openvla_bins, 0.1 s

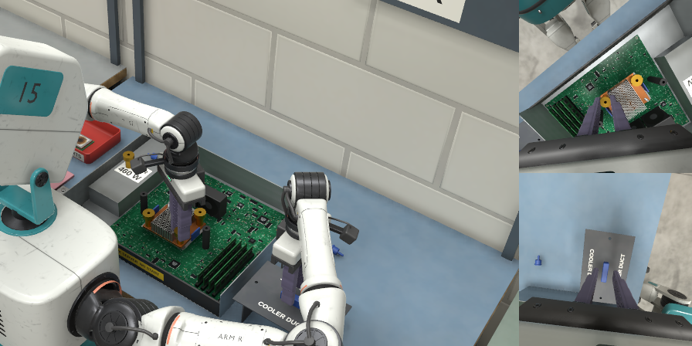R 66 222 1544, -7 75 66, -56 52 -65, 35. L -163 117 1683, -7 75 66, -47 -61 64, 23. Base. Camera 1265, 7 -75 -66

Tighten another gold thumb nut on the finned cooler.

128 128 128 128 128 128 69 128 128 128 127 138 137 0 128 128 128
